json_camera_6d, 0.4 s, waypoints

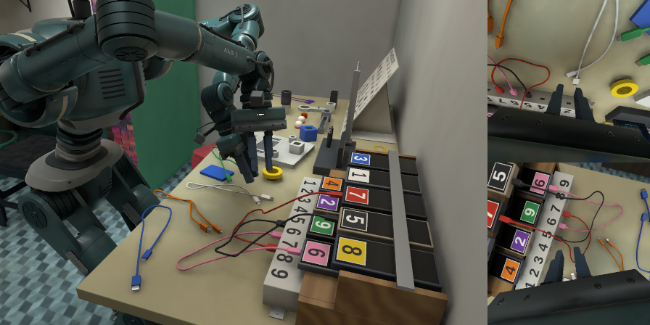R 39 6 771, 8 100 4, -98 9 -20, 20. L 19 32 893, 38 88 26, 37 -41 83, 22. Base. Camera 503, 1 -89 -45
{"right": {"position": [0.039, 0.006, 0.771], "rotation": [0.198, 0.020, -0.980, -0.977, 0.087, -0.196], "gripper": 0.020}, "left": {"position": [0.019, 0.032, 0.893], "rotation": [-0.846, 0.223, 0.484, 0.370, -0.409, 0.834], "gripper": 0.022}, "base": [0.000, 0.000, 0.000]}

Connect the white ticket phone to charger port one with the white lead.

{"right": {"position": [0.039, 0.006, 0.771], "rotation": [0.198, 0.019, -0.980, -0.977, 0.086, -0.196], "gripper": 0.020}, "left": {"position": [0.019, 0.032, 0.892], "rotation": [-0.846, 0.223, 0.484, 0.370, -0.408, 0.835], "gripper": 0.022}, "base": [0.015, 0.019, 0.002]}
